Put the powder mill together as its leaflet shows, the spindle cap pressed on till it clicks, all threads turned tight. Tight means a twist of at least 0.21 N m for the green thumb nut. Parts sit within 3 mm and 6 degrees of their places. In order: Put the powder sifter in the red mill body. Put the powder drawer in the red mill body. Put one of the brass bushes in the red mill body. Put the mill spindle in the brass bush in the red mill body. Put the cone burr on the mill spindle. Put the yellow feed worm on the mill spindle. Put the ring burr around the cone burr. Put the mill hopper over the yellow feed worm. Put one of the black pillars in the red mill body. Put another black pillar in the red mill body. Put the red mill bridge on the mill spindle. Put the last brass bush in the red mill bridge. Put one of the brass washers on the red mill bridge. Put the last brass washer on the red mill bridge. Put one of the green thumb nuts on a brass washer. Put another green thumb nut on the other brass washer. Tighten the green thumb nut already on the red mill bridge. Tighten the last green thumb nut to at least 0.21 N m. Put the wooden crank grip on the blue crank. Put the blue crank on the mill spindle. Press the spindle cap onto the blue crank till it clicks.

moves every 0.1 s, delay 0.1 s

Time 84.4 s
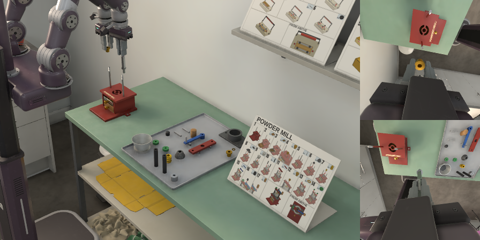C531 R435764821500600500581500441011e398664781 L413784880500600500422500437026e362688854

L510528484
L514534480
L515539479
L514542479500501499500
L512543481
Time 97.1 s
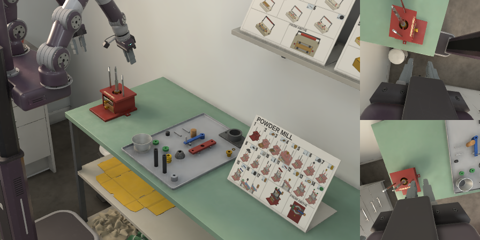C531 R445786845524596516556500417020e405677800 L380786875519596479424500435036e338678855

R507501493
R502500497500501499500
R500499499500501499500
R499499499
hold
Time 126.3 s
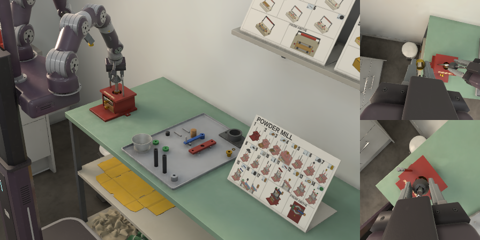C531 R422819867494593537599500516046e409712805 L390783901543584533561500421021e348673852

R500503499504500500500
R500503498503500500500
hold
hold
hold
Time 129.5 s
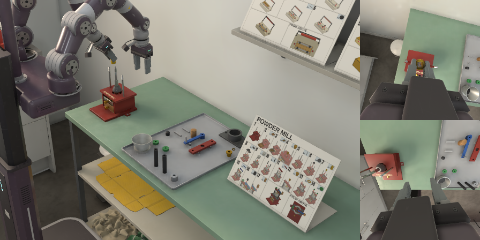C531 R457787826500600501576501435054e423685785 L422791866542584535564500423021e370681833

hold
hold
hold
hold
hold
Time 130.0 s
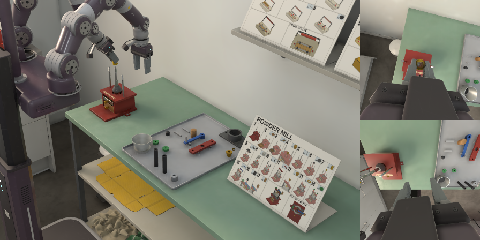C531 R457787826500600500576500435054e423685785 L423792865541584535564500423021e371681833

hold
R499500500 L498499500
hold
L499499500
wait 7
L500504500500499499500
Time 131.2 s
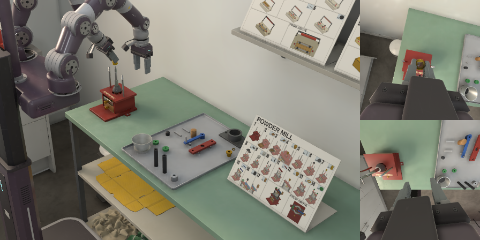C531 R457788826500600500576500435054e423686785 L423792865541584535564500423021e370681833

L500510500
R499499499 L500516499
L500518499
L499515499
L499510499
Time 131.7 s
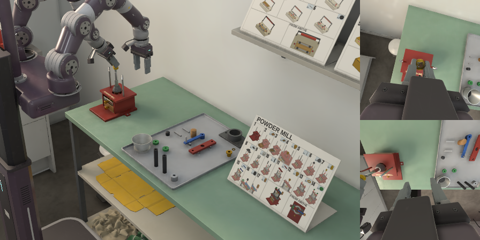C531 R457788826500600500576500435054e423685785 L423800865542584536565500424021e374687834

L499504499
hold
hold
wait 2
L499500500
L499502500
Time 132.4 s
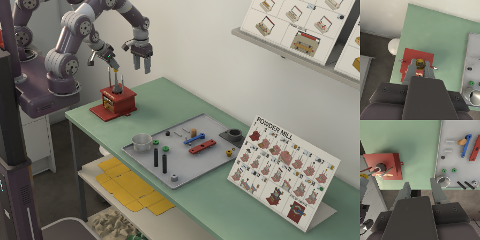C531 R457788826500600500576500435054e423685785 L423801865542584536565500424021e375688835

L499503499
L499504499
L500504499
L500504500
L499504500
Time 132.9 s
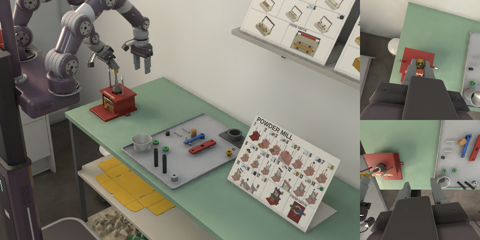C531 R457788826500600500576500435054e423685785 L423803865542584536565500424021e376691835

L499505499
L499505499
L499505499
L499504499
L499504499
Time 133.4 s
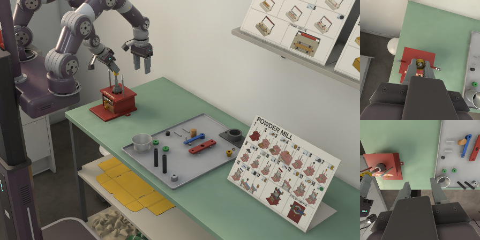C531 R457788826500600500576500435054e423685785 L423806865542584536565500424021e377693836

L499504499
L499505499
L500505499
L500504500500500501500
L500503500
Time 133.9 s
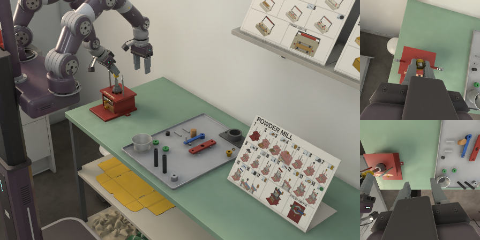C531 R457788826500600500576500435054e423685785 L423809865542584536565500424021e378695836

L500503499499500501500
L500503499499500501500
L500503500500500502500
L500504500
L500504499500500501500
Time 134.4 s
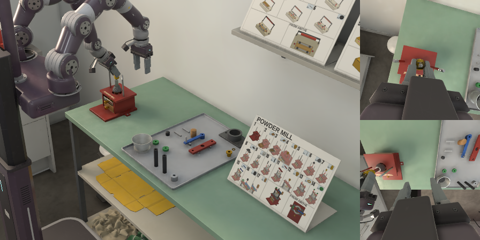C531 R457788826500600500576500435054e423685785 L424811865539585535565501424021e380697837

L500504499
L500503499
L499502499
L498502499
hold
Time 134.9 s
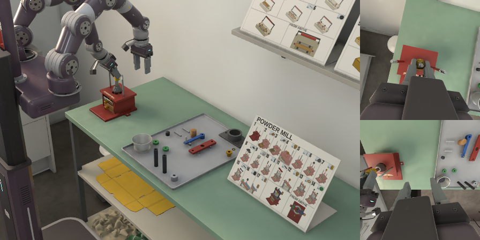C531 R457788826500600500576500435054e423685785 L424814865539585535565502424021e381698837

L498501499
L497501499
hold
L498502499
L499501500
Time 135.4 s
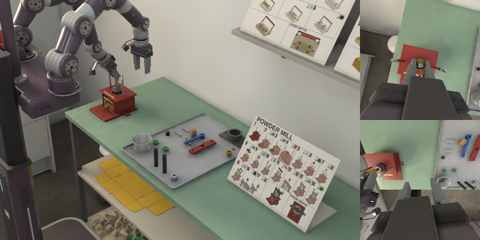C531 R457788826500600500576500435054e423685785 L423814865539585535565502424021e381699837

L499502499500500498500
L499503499501500497500
L499504499501500497500
L499504499
L499504499500500499500
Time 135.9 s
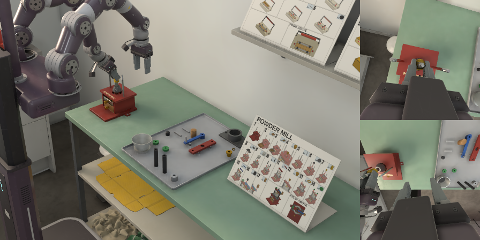C531 R457787826500600500576500435054e423685785 L423816865541584536565500424021e381701837

L499504499
L499504500
L499504500
L500503499
L500503499
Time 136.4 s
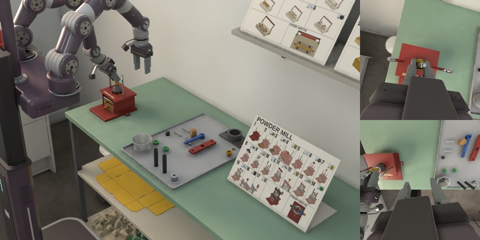C531 R457788826500600500576500435054e423685785 L423819865542584535565500424021e382704838

L499504499
L499504499
L499504499
L499503499
L499502499
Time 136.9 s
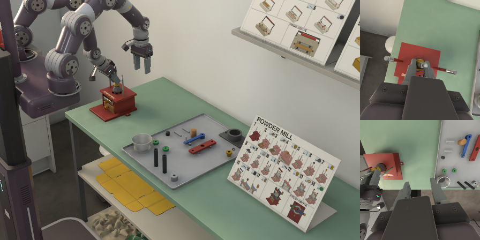C531 R457788826500600500576500435054e423685785 L423822865542584536565500424021e383706838

hold
hold
L499499499
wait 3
L499499500500500500510
hold
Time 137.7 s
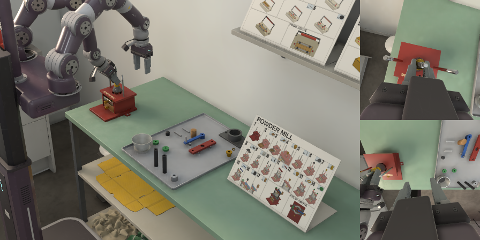C531 R457788826500600500576500435054e423685785 L423822865542584536565500424021e383706838

hold
L500499499
hold
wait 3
L499497499
L499491500
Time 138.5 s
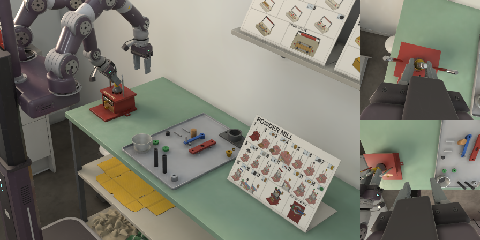C531 R457788826500600500576500435054e423685785 L423821865542584535565500424031e383706838

L499482500
L497468498498501501500
L495457494495503504500
L490451487488506510500
L486453481482509514500
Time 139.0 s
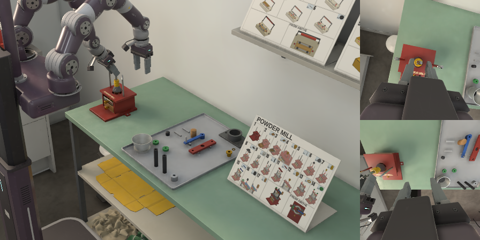C531 R457788826500600500576500435054e423685785 L421804863537589527562498421031e375689836

L484460482484509515500
L484469487490507516500e492473498
L484474489493506517500e490485493
L484476489494506517500
L484481486493506517500
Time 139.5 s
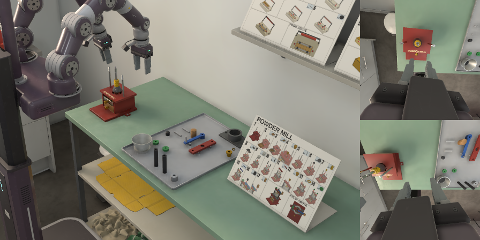C531 R457787827500600500576500435054e422686785 L413787856512599505552498414031e368674834

L487493489494505513500
L494505494497502507500
L498510498
hold
hold
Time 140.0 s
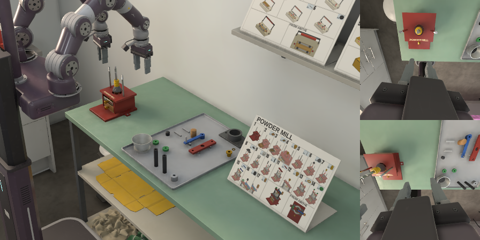C531 R457788826500600500576500435054e422686785 L410788853500600500548500412031e370675835

hold
hold
hold
B499498502
B497493506
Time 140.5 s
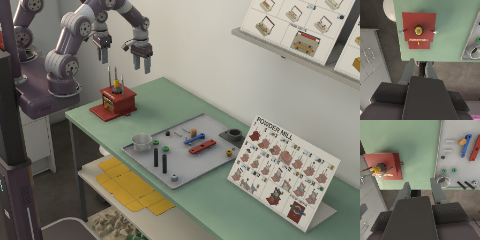C531 R457787826500600500576500435054e422686785 L410787853500600500548500412031e370675835

B493486513
B490478520
B486469527
L500498496500501500500 B483462533
L501499497 B480456539
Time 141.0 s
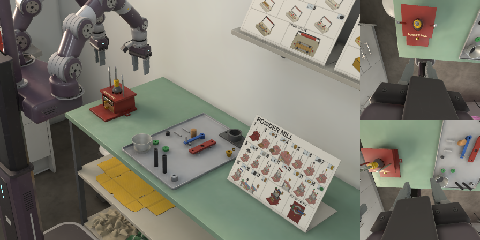C531 R455787823500600500580500440054e424686779 L407788846500600500554500416031e369675826

B479450544
B477445549
B475441552
B474438554
B473435557
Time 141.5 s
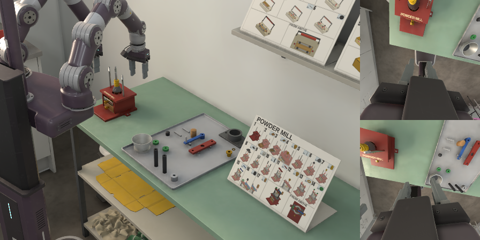C531 R454788810500600500590500457054e432686761 L401788824500600500569499428031e368675796

B472434558
B472434558
B473435557
B473436556
B474438554
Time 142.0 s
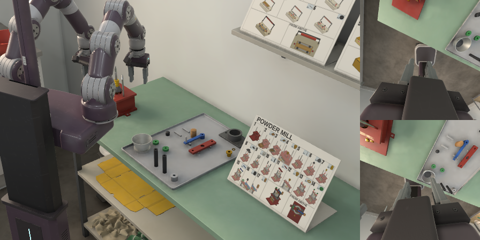C531 R455787798500600500597500475054e441686747 L401787801500600500582500442031e372676771

B476443550
B478448546
B480453542
B482459537
B485467530
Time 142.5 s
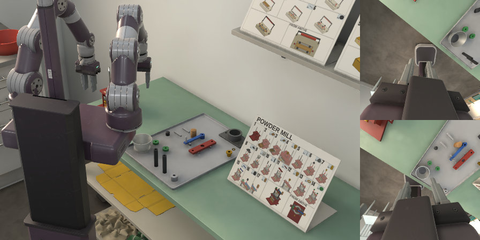C531 R458788787500600500600500493054e455686733 L404787780500600500591500458031e383676742

B488474523
B491481516
B495489510
hold
hold
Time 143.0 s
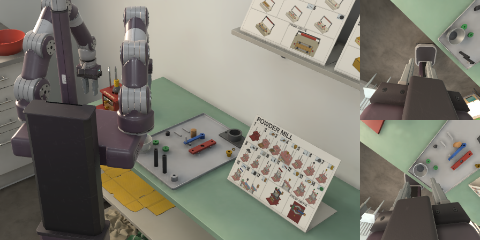C531 R459787784500600500600500499054e459686730 L406787773500600500593500463031e387676735

hold
hold
hold
hold
hold
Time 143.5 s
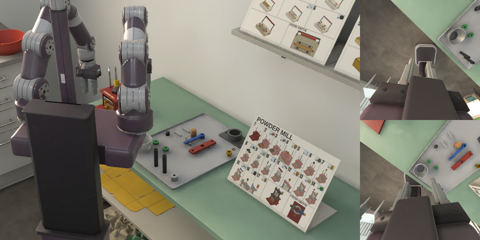C531 R458787784500600500600500499054e459686730 L405787774500600500593500463031e387675735

hold
hold
R506503500501501500531
R514507500503503500500
R525513501505506500500
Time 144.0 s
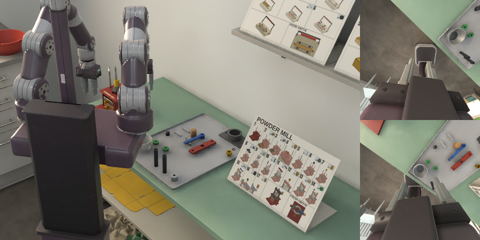C531 R461789784500600502600500497085e460686730 L405788774500600500593500463031e387675735

R535518502507509500500
R542522503509510499500
R546524504510511498500
R547525503510512498500
R548525503509512497500
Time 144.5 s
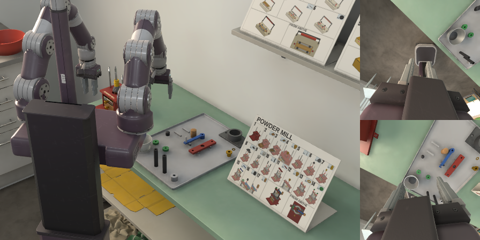C531 R483801786503599517598501478085e472692732 L406787774500600500593500463031e387675735

R548524503509512496500
R548525503510512496500
R549525503510512497500
R549524503510512497500
R549524503510512497500
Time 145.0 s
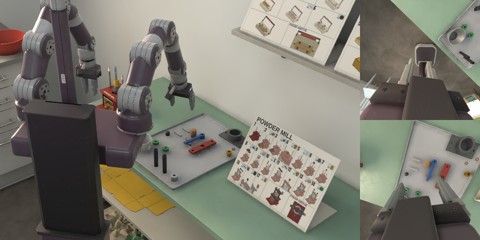C531 R506814788512595529592501460085e483701734 L406787774500600500593500463031e387675735

R548524503510511497500
R549524503509511496500e523535496
R548523502509511496500e520537493 Le500501501
R541519500507510495500
R533512500505509494500
